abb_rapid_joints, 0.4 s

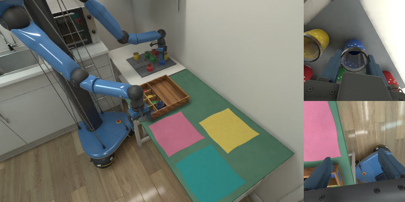R joints -7 35 60 0 -95 -143, 636 -151 162, 0 0 -100, -50 -87 0, 94. L joints 53 22 65 0 -87 -39, 375 604 71, 0 0 -100, 24 -97 0, 53. Torso joints 774. Base. Camera 1019 -601 920, -39 58 -71, 87 49 -7
T_ROB_R: MoveAbsJ [-6.7,35.4,59.7,-0.1,-95.2,-143.4], vmax, fine, tool0;
T_ROB_R: g_MoveTo 94.0;
T_ROB_L: MoveAbsJ [52.9,22.4,64.8,0.2,-87.3,-38.9], vmax, fine, tool0;
T_ROB_L: g_MoveTo 52.8;
Set_torso [774.1];
Set_base [0.0,0.0,0.0];

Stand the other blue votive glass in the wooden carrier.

T_ROB_R: MoveAbsJ [-6.6,35.3,59.8,0.0,-95.2,-143.5], vmax, fine, tool0;
T_ROB_L: MoveAbsJ [52.8,21.8,68.1,0.1,-90.0,-38.9], vmax, fine, tool0;
T_ROB_L: g_MoveTo 48.2;
Set_base [0.0,0.1,0.0];
